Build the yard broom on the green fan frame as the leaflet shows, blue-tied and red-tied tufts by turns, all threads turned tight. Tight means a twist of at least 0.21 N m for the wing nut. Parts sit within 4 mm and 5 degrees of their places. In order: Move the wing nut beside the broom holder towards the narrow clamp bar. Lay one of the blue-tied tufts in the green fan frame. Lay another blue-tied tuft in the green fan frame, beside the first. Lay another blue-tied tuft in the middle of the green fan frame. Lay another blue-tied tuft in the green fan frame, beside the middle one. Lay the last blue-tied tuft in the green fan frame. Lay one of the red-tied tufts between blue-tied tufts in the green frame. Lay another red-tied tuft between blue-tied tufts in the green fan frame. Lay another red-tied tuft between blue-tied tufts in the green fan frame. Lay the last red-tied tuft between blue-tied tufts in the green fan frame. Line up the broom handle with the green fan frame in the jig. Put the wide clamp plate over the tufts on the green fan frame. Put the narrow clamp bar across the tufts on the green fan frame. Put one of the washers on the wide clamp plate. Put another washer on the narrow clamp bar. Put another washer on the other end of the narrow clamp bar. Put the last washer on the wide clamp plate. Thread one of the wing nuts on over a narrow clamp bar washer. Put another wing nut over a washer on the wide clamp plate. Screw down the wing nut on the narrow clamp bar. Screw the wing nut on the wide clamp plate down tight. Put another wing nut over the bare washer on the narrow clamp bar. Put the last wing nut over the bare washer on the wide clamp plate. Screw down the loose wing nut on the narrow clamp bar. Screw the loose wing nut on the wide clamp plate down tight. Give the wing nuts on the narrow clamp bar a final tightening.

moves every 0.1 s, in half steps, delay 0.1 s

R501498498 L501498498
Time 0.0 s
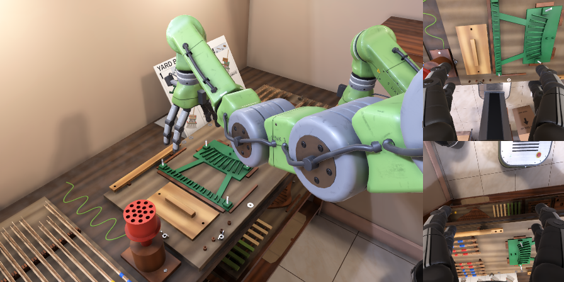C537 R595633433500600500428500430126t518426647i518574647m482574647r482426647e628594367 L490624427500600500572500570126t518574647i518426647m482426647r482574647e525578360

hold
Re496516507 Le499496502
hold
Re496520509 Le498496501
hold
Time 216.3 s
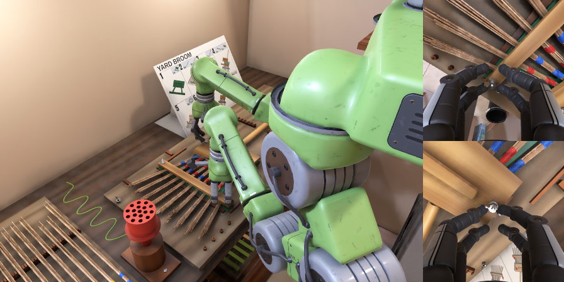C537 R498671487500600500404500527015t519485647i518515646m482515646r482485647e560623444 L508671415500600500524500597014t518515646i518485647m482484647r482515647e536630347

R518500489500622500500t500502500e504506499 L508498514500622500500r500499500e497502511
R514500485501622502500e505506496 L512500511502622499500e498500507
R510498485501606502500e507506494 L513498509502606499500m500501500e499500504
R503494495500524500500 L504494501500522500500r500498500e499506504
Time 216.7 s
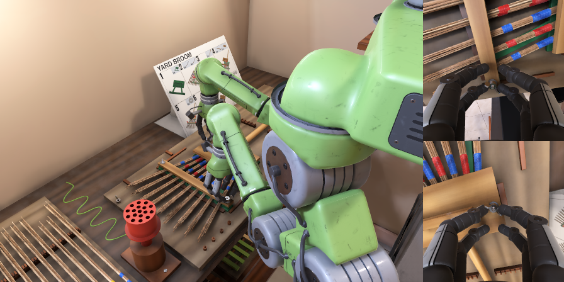C537 R501671484500600500456500590014t518485647i518516647m482515646r482485647e563625442 L510671418500600500589500546014t518515646i518485647m482485647r482516647e536630348

R494490508500434500500 L492490494500432500500m500502500
R489486514500388500500 L486488487502386499500m500502499r500499500
R486486510500378500500t500499500e490498509 L489488484502378499500m500500499e501504496
R485488504500378500500e492494507 L496488480500378500500m500499500r500501500e502498491
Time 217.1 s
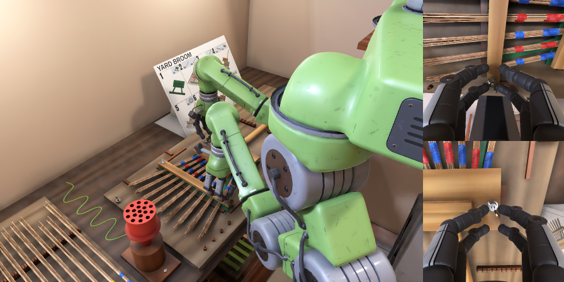C537 R498669486500600500411500545012t518486647i518515646m482515646r482485647e560626444 L508669416500600501542499591014t518515646i518485647m482486646r482514647e535632348

R484488501502378499500e491492505 L500486479498380501500e504496491
R484486496502378499500i500501500e490492503 L505488480498380501500e504496491
R484488494499378498500e492492502 L507490481500378500500e505496490
R485492490499378498500e488492503 L510494483500378500500e505498488
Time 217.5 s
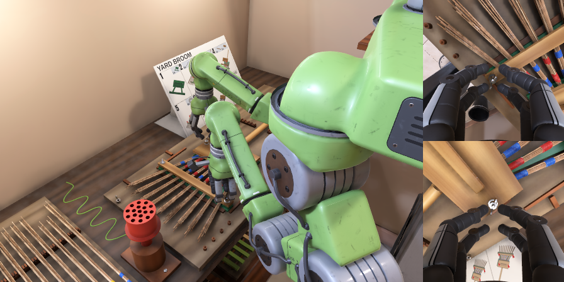C537 R495666486500600500409500458014t518485647i518515646m482515646r482485647e557624445 L508667412500600501455499589014t518515646i518485647m482485647r482515647e536632345

R486494487500380500500e492494500 L513496486499378498500e505498488
R491496484500380500500e496496499 L516498489499380498500e505496490
R494498481500378500500e498492492 L519498492500378500500e504500491
R498500480500378500500e501502489 L520500496500378500500e503500495
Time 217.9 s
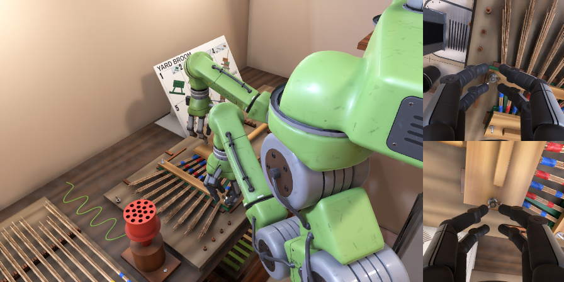C537 R492666483500600500476500403014t518485647i518515646m482515646r482485647e556622444 L511666410500600501402500521014t518515646i518485647m482485647r482515647e538632342

R503500480501378502500e499506496 L521500500500378500500e501498498
R507504481500378500500e505506494 L520504505499380498500e501502502
R510506485502386501500e503502495 L517508508499388498500e499506504
R509508489502428499500 L510508505500428500500e499506504
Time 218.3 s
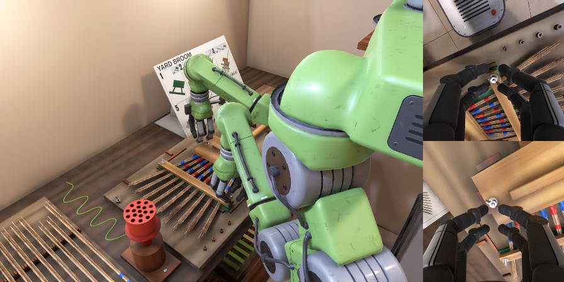C537 R493667480500600500559500420014t518485647i518515646m482515646r482485647e557624442 L515667410500600500421500439014t518515646i518485647m482485647r482515647e538632342

R505500494500474500500 L504502501500472500500
R501498498
Re497516503
hold
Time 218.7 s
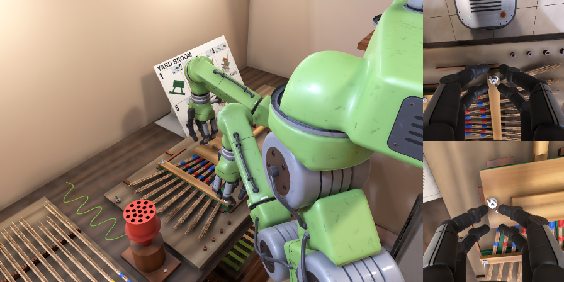C537 R493667479500600500568500427014t518485647i518515646m482515646r482485647e557625442 L515668411500600500429500429014t518515646i518485647m482485647r482515647e538633342

hold
R498512507501550502500e499504504 L494512495500550500500
R494524514501600502500e496504507 L487524491500600500500
R494520516500620500500 L485520492500620500500
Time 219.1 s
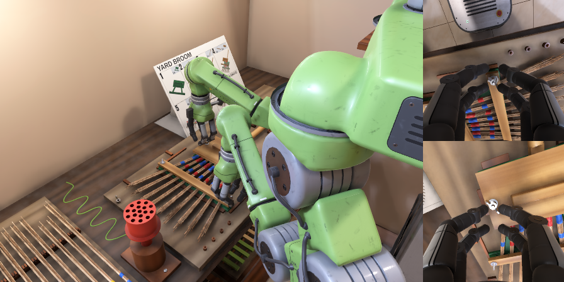C537 R492670481500600500539500408014t518485647i518516646m482515646r482485647e557626442 L514670410500600500409500459014t518515646i518485647m482485647r482516647e538632341

R499508517500620500500i500499500 L484508496502622499500e501494496
R505502517500622500500e501490504 L484502501502622501500e499498504
R507500517501622502500e499502504 L483500505501622502500e496498509
R511500516501622502500e501508504 L486500508501622502500e494498514
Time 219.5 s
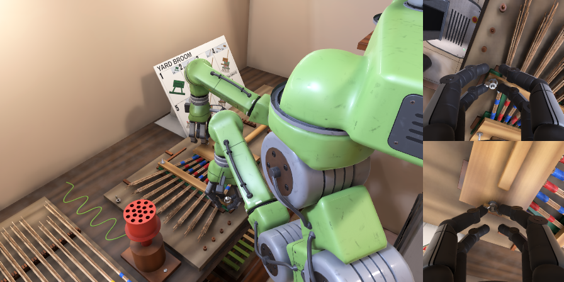C537 R492671484500600500452500412014t518484647i518515647m482515646r482485647e557623444 L510671410500600500411500545014t518515646i518485647m482485647r482516647e538631342

R515500514500622500500e503506503 L489498512501622502500r500499499e492498515
R517500510498622501500e501504504 L491498513501620502500m500501500r500499499e492498517
R520498505500622500500e505504503 L494498516500622500500e493498519
R521498500500622500500e506506500 L499500517500622500500e492500517
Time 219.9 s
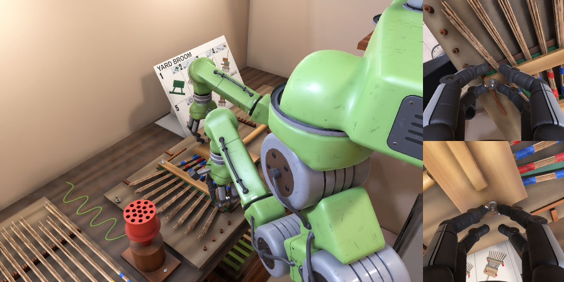C537 R496671487500600500402500482015t518485647i518515647m482515646r482485647e558625445 L508671413500600500479500598014t518515646i518485647m482484647r482515646e536631345

R520500496501622502500t501501499 L503498516501622502500r500498500e494502516
R519498492501622502500e511498495 L506498515501622502500m500502499e496502514
R518498489500622500500 L508498514502622499500
R514500485500622500500e507496496 L512500513502622499500e498496507
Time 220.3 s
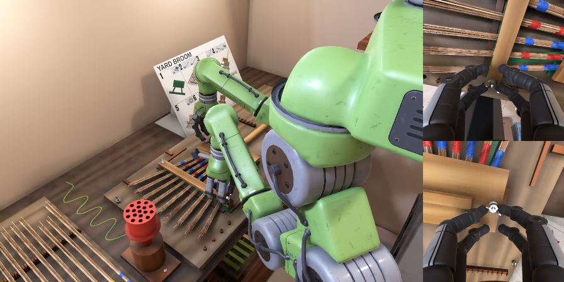C537 R500671486500600500425500566014t519485646i518515647m482515646r482485647e562624443 L509671417500600500564500577014t518515646i518485647m482484647r482515647e536630348

R510498485500606500500t500501500e505502494 L513498509500604500500m500502499e499500504
R503494495500522500500 L502494499501522502500
R494490508500432500500 L491490492500434500500
R489486514500388500500 L490488486502388499500
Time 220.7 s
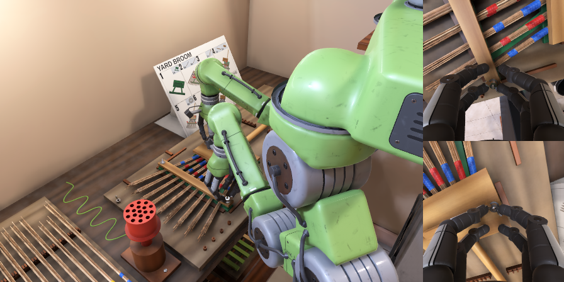C537 R500670485500600500439500579013t519486646i518515647m482515646r482485647e562625443 L509670417500600500577500563014t518515646i518485647m482486646r482514647e535631348

R486488510500380500500 L491488484502378499500m500499500r500501500
R485486504500378500500t500499500 L494488481500378500500r500501500e500502494
R484486501500378500500e488502508 L499488482499378498500e502496493
R482486497500378500500 L505488480499378498500e504496491
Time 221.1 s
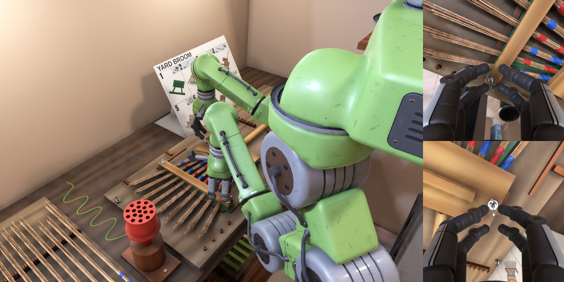C537 R496668487500600500400500502014t519485646i518515647m482515646r482485647e558626445 L508668414500600501499499600014t518515646i518485647m482485646r482515647e536632347

R484488494500378500500e487500504 L507490481498378501500e505498490
R485490490500378500500e492496502 L510492483498378501500e505496490
R488494487500380500500e494492500 L513494486500380500500e505496488
R491498484502378499500e495494497 L518498489499380498500e505498488
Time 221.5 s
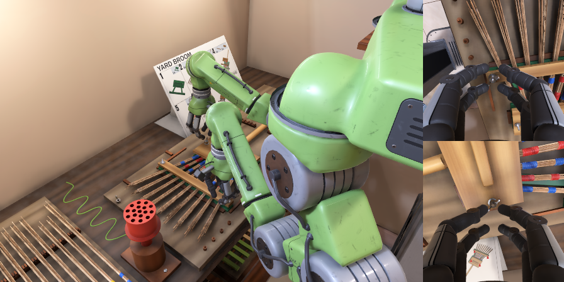C537 R493666485500600500436500423014t519485646i518515647m482515646r482485647e556625445 L509666410500600501421499561014t518515646i518485647m482485646r482515647e537632344

R494498481502378499500e498496494 L519500492499378498500e504498493
R500500479500378500500e504492491 L520500496500378500500e503500495
R503500480500380500500e504502491 L521502500500378500500e501502498
R505504482501378502500e505516490 L518504505500378500500e501500502
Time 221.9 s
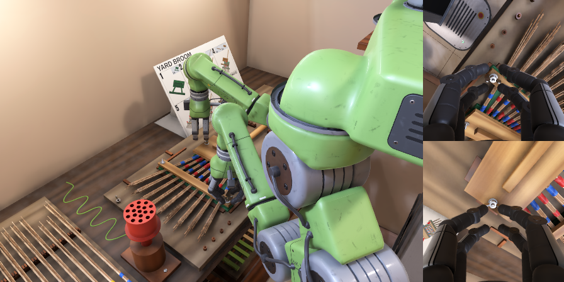C537 R492666481500600500520500402014t519485646i518515647m482515646r482485647e556624443 L513666410500600501403500477014t518515646i518485647m482485646r482515647e538632342

R510510483500386500500e508520491 L517508508499386498500e499504504
R508504491500428500500e505512494 L510504505499428498500
R503500497500474500500 L504502501500474500500
R502498499
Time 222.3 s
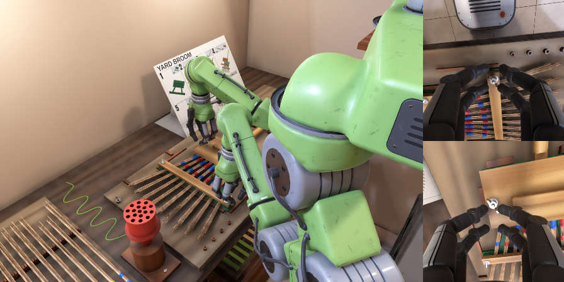C537 R493667479500600500568500427014t519485646i518515647m482515646r482485647e557627442 L515668411500600500429500430014t518515646i518485647m482485646r482515647e538633342

hold
R502502499500508500500 L501502498500508500500
R497512505500550500500 L494512495500550500500
R495522512500596500500 L489524491500594500500e505496488
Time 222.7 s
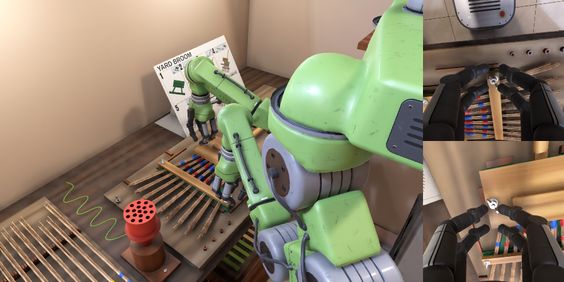C537 R493668480500600500563500422014t519485646i518515647m482515646r482485647e557627442 L515668411500600500425500434014t518515646i518485647m482485646r482515647e538633342

R494518516500616500500 L485520492500616500500
R499508517500620500500e498488507 L484508496502620499500e501490498
R505504517501622502500e499500504 L484502501500622500500e498498507
R507500517501622502500t500501500e501504504 L485500504501622502500e495500512
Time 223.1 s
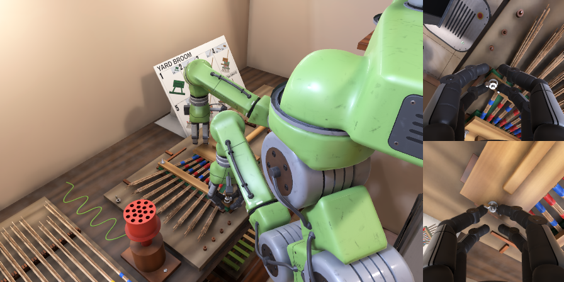C537 R492671484500600500473500404015t519484646i518515647m482515646r482485647e556624444 L511672409500600500403500524014t518515646i518485647m482485646r482516647e538631341

R511500516500622500500e499502504 L486498508501622502500m500501501e493500512
R514498513500622500500t500502500e499502504 L489498512500622500500r500499500e492498515
R517498508500622500500e503504503 L491498513500622500500r500498500e492498517
R520500505501622502500e504506501 L494500514501622502500e492498517
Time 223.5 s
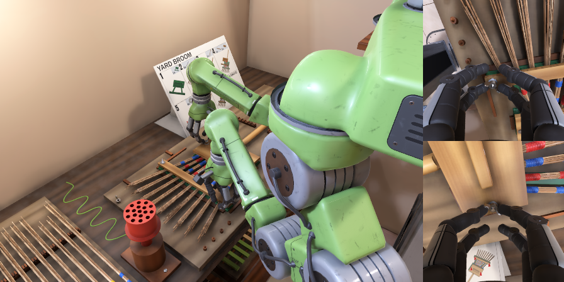C537 R495671486500600500408500461015t518484647i518515647m482515646r482485647e557625445 L508671412501600500458500591014t518515646i518485647m482485647r482516647e537631344

R521500500501622502500e508506500 L499500517501622502500e494498514
R520500496501622502500e508506498 L503500518501622502500m500501499e494500514
R519498492500622500500e506506498 L506500515502622499500e496502514
R518500489500622500500e504506499 L508500514502622499500e497502511
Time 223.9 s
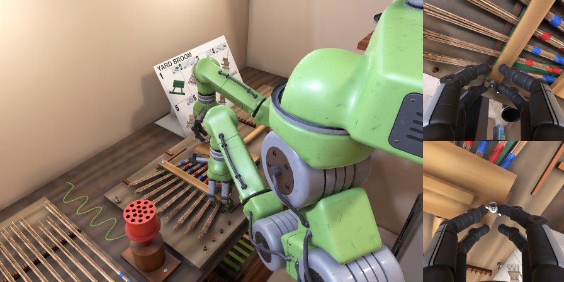C537 R499671486500600500412500548014t518485647i518515647m482515646r482485647e561627444 L508672416500600500545500589014t518515646i518485647m482485647r482515647e536630347

R514500485501622502500t500501500e505506496 L512500513500622500500e498498509
R510498485501606502500e507506494 L513498509501606502500e499496504
R503494495500524500500 L504494499502522499500e499504502
R494490508500434500500 L491490492502432499500r500498499
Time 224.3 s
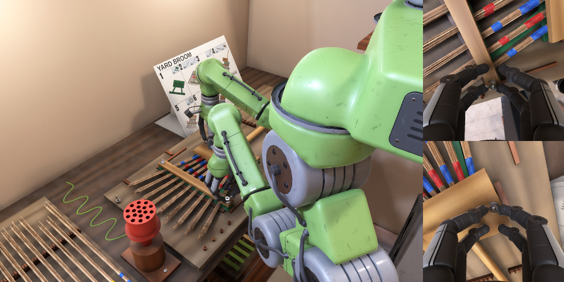C537 R501671484500600500455500589014t518486647i518516647m482515646r482485647e562629442 L510671418500600500588500548014t518515646i518485647m482485647r482515647e536630348

R487486514500388500500 L488486487500386500500
R486486510500378500500t500499500 L489486484500378500500r500500499
R485488504500378500500e490498507 L494490481500378500500r500501500e500502494
R484488501500378500500e491494505 L501488481500380500500e504494491
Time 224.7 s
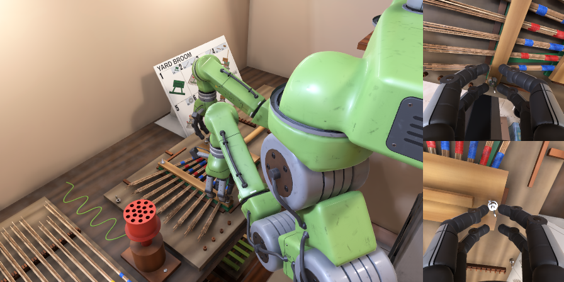C537 R497669487500600500403500525013t518485647i518515647m482515646r482485647e559629445 L508669415500600501521499598014t518515646i518485647m482485646r482514646e536633347

R484486496502378499500e489492505 L505488480500380500500e504494491
R484488494502378499500e490494501 L507490481500378500500e504496491
R485490490500378500500e490494501 L510492483499378498500e505498490
R488494487499378498500e492494500 L513496486499378498500e505498490
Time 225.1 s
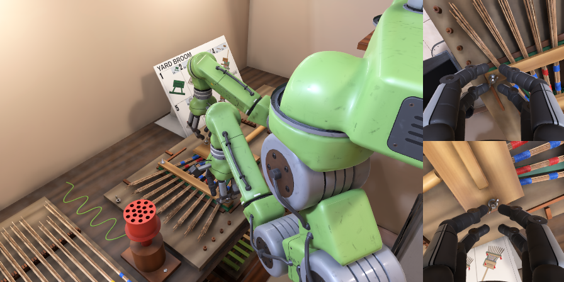C537 R494666486500600500420500439014t518485647i518515647m482515646r482485647e556627446 L509667411500600501437499577014t518515646i518485647m482485646r482514646e537632344

R491498484502380499500e493494498 L516498489499378498500e505498490
R493498483502378499500e500498494 L519498492500378500500e504498493
R498498480500378500500 L522500496498378501500e503498495
R503498480500378500500e497508497 L521502500499378498500e501500498
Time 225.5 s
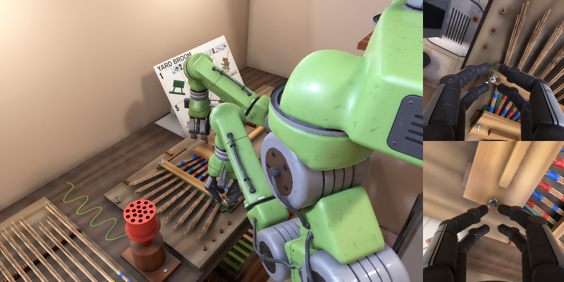C537 R492666482500600500497500400014t518485647i518515647m482515646r482485647e555627444 L512667409499600500400499499014t518515646i518485647m482485646r482514646e538632342

R507504481500378500500e509496489 L518504505499380498500e501506502
R510508483500386500500e513494488 L517508508499388498500e499508504
R507506490500428500500e508500493 L510506505500428500500e499508502
R505502496e501502498 L504502501500472500500e500504500
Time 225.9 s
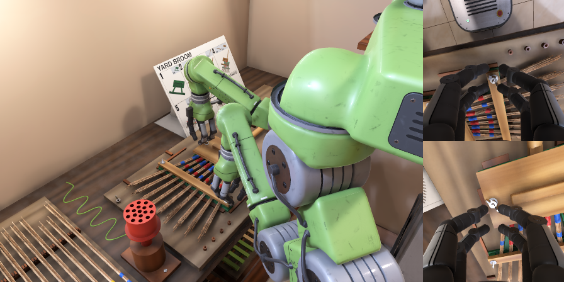C537 R493668479500600500566500425014t518485647i518515647m482515646r482485647e557627442 L515668411500600500428500431014t518515646i518485647m482485646r482514646e538633342

Re498500501
R502498499500500500500
hold
R500500500500508500500 L501502498500508500500
R497512505500550500500 L496512493500550500500
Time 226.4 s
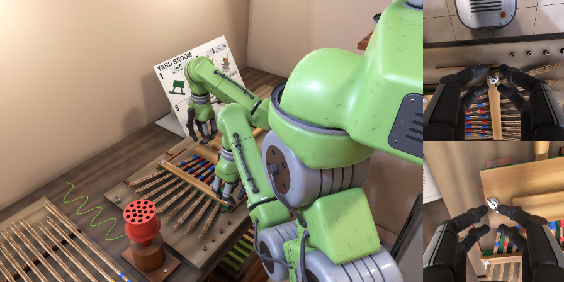C537 R493668479500600500567500426014t518485647i518515647m482515646r482485647e557627442 L515668411500600500429500430014t518515646i518485647m482485646r482514646e538633342

R495522512500596500500e499500502 L489522491500596500500e504494486
R496518516501618502500 L483520492501618502500
R499508519501622502500e501498504 L482508497502620501500e501490496
R503504518500622500500e499504504 L485502500500622500500e497496505
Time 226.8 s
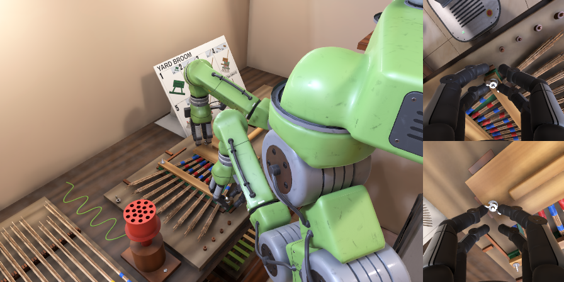C537 R492671482500600500517500401014t518484647i518515647m482515646r482485647e556626443 L513671409500600500402500480014t518515646i518485647m482485646r482515646e538632341

R507500517500622500500e495506506 L485500504500622500500e495502512
R511500516500622500500t501501500e497504505 L486500508501622502500m500499500r500499500e494502514
R514498513500622500500e499502504 L488500510501622502500e494500514
R517498510501622502500e501502504 L491498513501622502500e492496517
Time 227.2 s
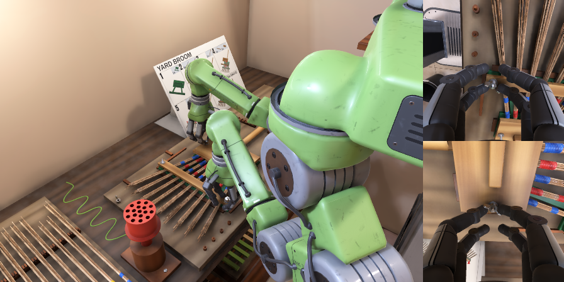C537 R493671486500600500425501434014t518484647i518515647m482515646r482485647e557627445 L509672411500600500431500572014t518515646i518485647m482485646r482516647e537631343

R520498505501622502500e506506500 L494500514501622502500e492496517
R521498500501620502500t500502499e506506500 L499500517501620502500e492500517
R520500496500620500500e506506498 L503500516500620500500r500498500e492502517
R519500492498622501500e504506499 L506498515500622500500m500501500e494500514
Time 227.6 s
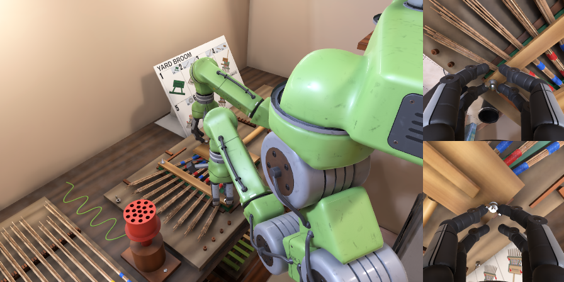C537 R497671487500600501401500516014t519485647i518515647m482515646r482485647e559629444 L508672415500600500513500599014t518515646i518485647m482484646r482515647e536631347

R518500489501624502500e506506498 L510498514500622500500m500501501e496498509
R514498485501624502500e507506494 L512500513502622499500e498498507
R510498485500606500500e505506494 L513498509502606499500e501494502
R503494495500522500500 L504494499501522502500m500502500
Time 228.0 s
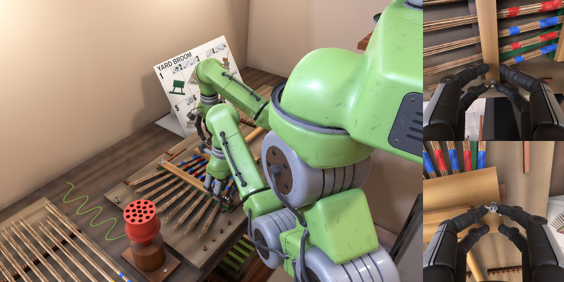C537 R500671485500600500451500587014t518485647i518515647m482515646r482485647e562631443 L510672418500600500585500553014t518515646i518485647m482484647r482515647e536630348

R494490508500432500500 L491490492500432500500
R489488514500388500500 L488488487502388499500m500501499
R486486510500380500500t500499500 L489488484500380500500
R485486504500378500500 L494488481500378500500r500501500e501504496
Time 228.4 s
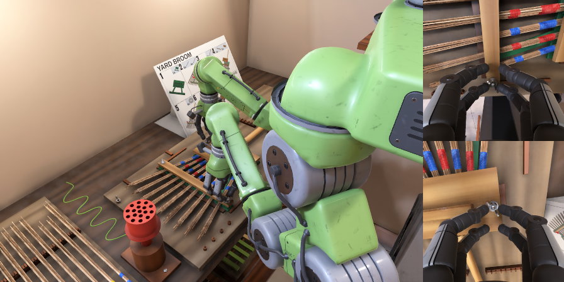C537 R499670486500600500424500565013t519486646i518515647m482515646r482485647e560631444 L509670416500600501561500579014t518515646i518485647m482486647r482514647e535631348

R484486501500378500500e486502508 L499488482500378500500m500499500e502500491
R482486497502378499500e489496505 L505488480500378500500e504498491
R484486494502378499500e490492501 L507488481500378500500e505496490
R486492489500378500500e492494500 L511494482499378498500e505498488
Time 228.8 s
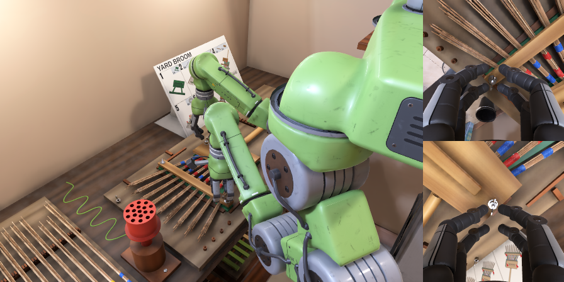C537 R495667487500600501405500470014t519485646i518515647m482515646r482485647e556630446 L508667412500600501465499594014t518515646i518485647m482485647r482515647e537632345

R488496487500378500500e494494500 L513496486499380498500e505498490
R489498484500380500500e495494497 L516498489498380499500e504498491
R492498481502378499500e498496499 L519500492500378500500e504498493
R499498482502378499500 L520500496500378500500e504500493
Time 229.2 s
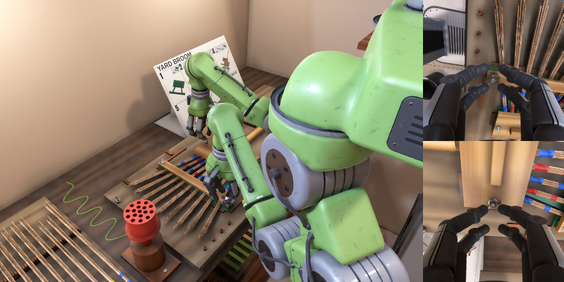C537 R492666484500600500464500407014t519485646i518515647m482515646r482485647e554629445 L511666410500600501405500532014t518515646i518485647m482485647r482515647e538632342

R505498480500378500500e499508496 L521500500499378498500e501500498
R507504481500378500500e501500496 L520504505499378498500e499504502
R508506483500388500500e505496494 L517508508500386500500e499508504
R507508490500428500500 L510506505500428500500e499506504
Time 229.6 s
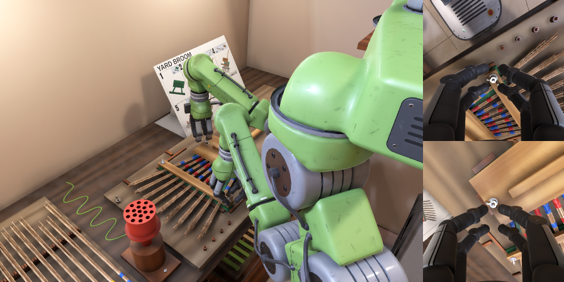C537 R493667480500600500550500413014t519485646i518515647m482515646r482485647e555630443 L515667410500600500416500446014t518515646i518485647m482485647r482515647e538633342

R505502494
L501500498500496500500
hold
R502498499
